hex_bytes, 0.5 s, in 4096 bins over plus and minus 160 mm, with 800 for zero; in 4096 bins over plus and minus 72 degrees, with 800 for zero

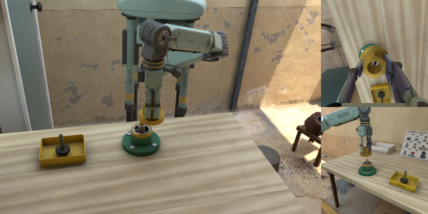R 2 570 890, 0 100 0, 6 0 -100, 50. Camera 728, 3 54 84, 100 -5 0

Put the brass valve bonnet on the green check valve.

6D277F8698098047E3AAC
